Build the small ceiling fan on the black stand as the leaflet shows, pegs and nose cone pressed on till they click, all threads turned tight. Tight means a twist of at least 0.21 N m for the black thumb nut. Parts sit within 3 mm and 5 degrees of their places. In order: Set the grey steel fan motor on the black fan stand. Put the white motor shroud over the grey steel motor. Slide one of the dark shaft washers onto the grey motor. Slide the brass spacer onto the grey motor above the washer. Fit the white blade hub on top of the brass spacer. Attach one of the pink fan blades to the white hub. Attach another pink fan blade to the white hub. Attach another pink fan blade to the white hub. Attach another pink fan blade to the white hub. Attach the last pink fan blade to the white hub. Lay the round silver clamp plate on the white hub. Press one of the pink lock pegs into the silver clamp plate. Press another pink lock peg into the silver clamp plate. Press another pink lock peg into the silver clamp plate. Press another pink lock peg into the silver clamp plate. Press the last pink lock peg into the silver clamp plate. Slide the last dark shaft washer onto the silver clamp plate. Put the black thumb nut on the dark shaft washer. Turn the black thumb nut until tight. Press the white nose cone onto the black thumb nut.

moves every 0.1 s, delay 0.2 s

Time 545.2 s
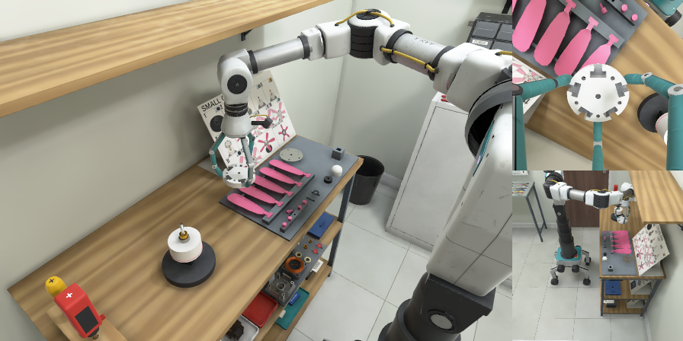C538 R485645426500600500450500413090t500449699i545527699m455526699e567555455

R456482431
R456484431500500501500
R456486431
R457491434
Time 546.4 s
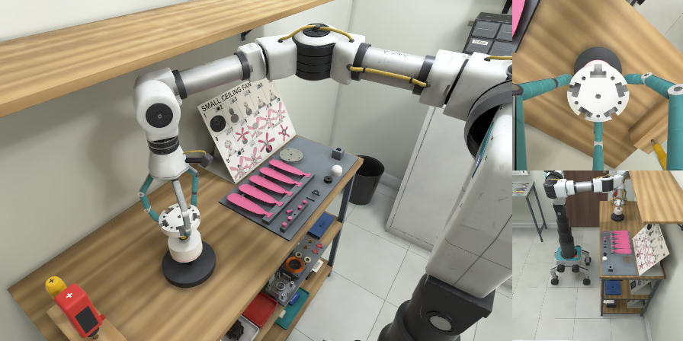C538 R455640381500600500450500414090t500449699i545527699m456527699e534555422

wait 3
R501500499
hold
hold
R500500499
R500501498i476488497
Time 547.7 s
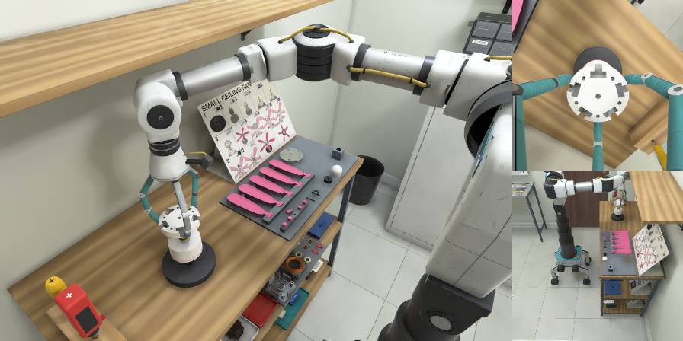C538 R455641381499600500450499413090t500449699i544527699m456526699e534556422

R501504498
R500505498
R500505498
R500505498
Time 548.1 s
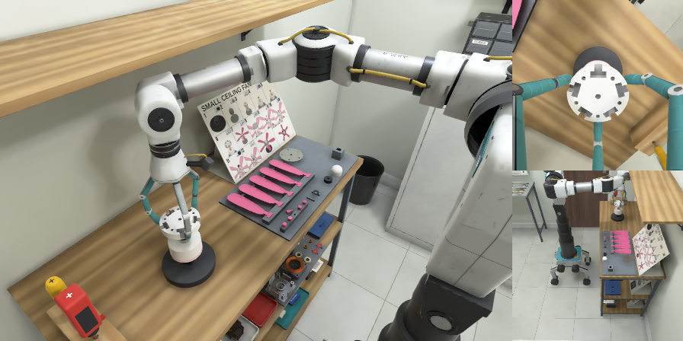C538 R455643381499600500450499413090t500449699i544527699m456526699e534557422

R500506499
R500507499
R500507499
R500507499
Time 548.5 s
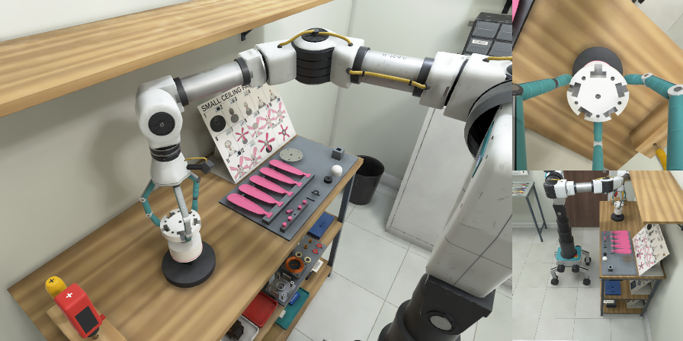C538 R455644381499600500450499413090t500449699i544527699m456526699e534558422

R500507499
R500509499
R500511499
R500513499
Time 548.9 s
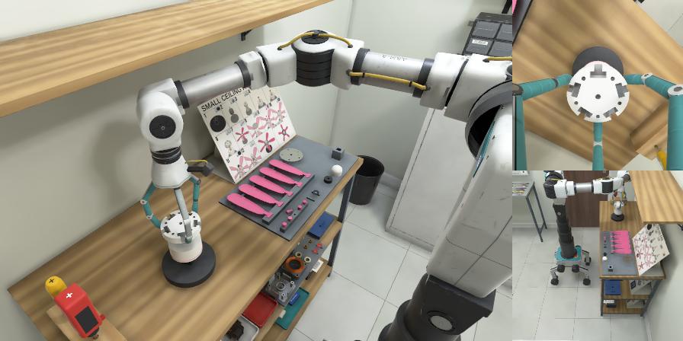C538 R455646381499600500450499414090t500449699i544527699m456526699e534559422

R500499499
hold
Ri478487497
hold
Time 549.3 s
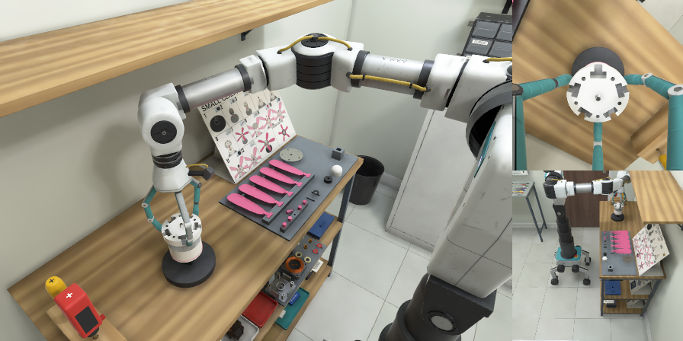C538 R455649381500600500450500413090t500449699i544527699m456526699e533561422

hold
hold
hold
R501499498
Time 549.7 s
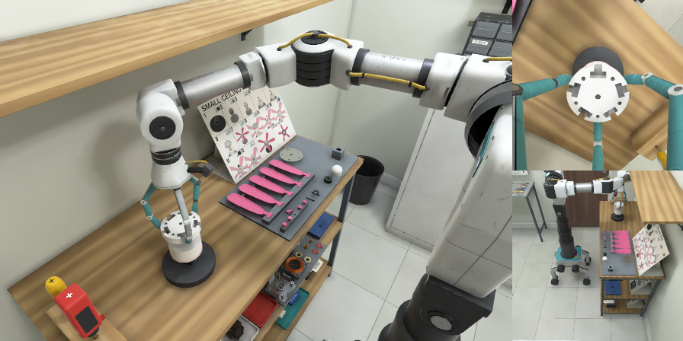C538 R455646381499600500450499413090t500449699i544527699m456526699e534559422

R500500499
R499500500
R499500499
R499500498
R500500497i477487497m522486497
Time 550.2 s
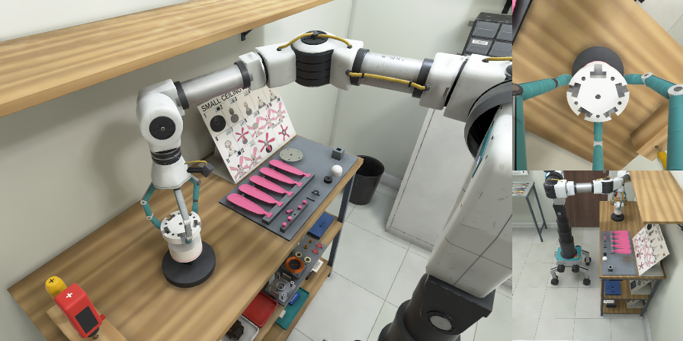C538 R455646381499600500450499413090t500449699i545527699m456527699e534559422

R501500496
R502499497
R503499497
R503499499
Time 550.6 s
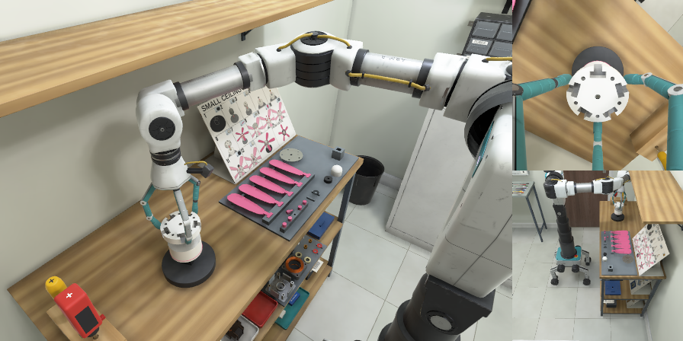C538 R455647380499600500450500413090t500449699i544526699m455526699e533559422

R503499500
R502499501
R500499502
R498500501
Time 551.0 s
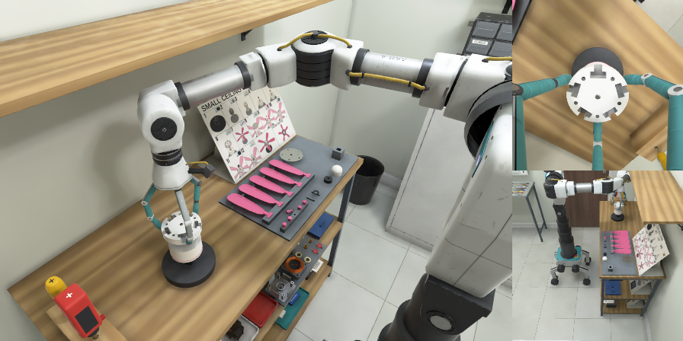C538 R456647381499600500450499413090t500449699i544527699m455526699e534559423

R497500500
hold
R500500498
R501501498
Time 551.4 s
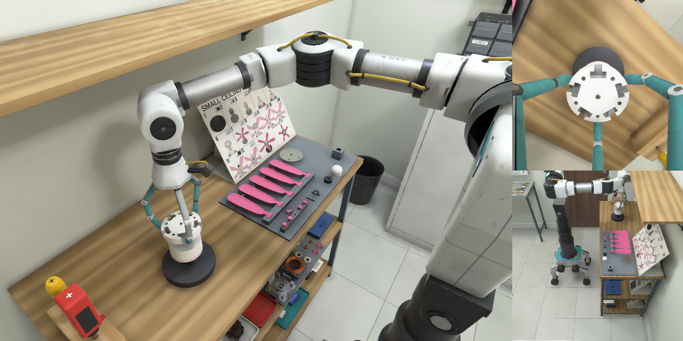C538 R455647381499600500450499413090t500449699i544527699m455526699e534559422

R502503498
R501505498
R501507498
R501507499
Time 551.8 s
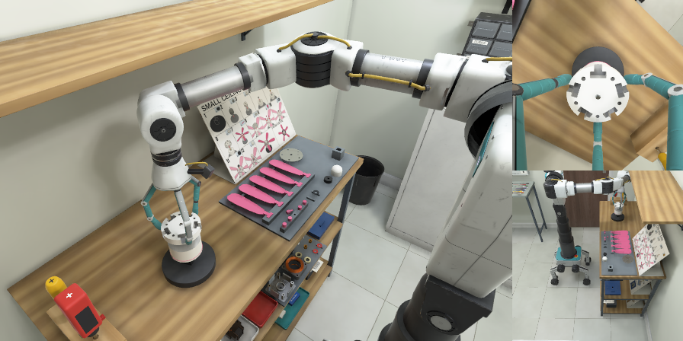C538 R455647381499600500450499413090t500449699i544527699m455526699e534560422

R501506499
R501504499
hold
Ri479486497
